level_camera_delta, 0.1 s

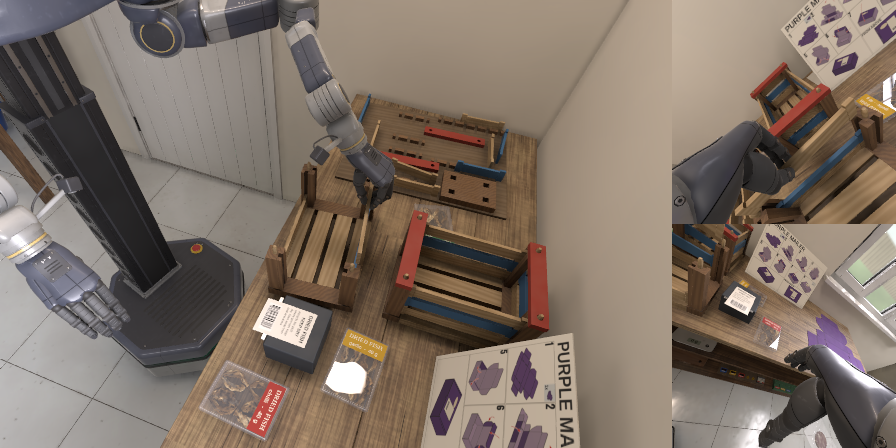R -376 633 306, 0 100 0, 82 0 -57, 96, tips 15 -12 123, 21 106 124, 4 106 125, -13 107 122, -28 104 102. L 114 621 559, 1 100 0, -92 1 39, 3, tips 15 -37 124, 20 -56 126, 4 -53 125, -13 -49 122, -28 -49 110. Base. Camera 826, 5 78 62, 100 -6 0

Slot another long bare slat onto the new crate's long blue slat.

R500500500 L500508501499502500497t499481493i500513495m500502499r501504498l500499500 B500500500
